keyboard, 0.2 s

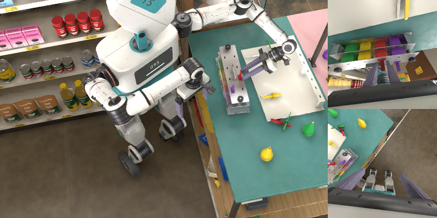R 42 1361 808, 0 100 0, -76 0 -64, 128. L 313 1591 1121, -74 67 -9, 12 -1 -99, 30. Base. Camera 1728, -5 86 50, 100 6 0

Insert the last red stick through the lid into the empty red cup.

L> d14 r20 s7 k1 l2
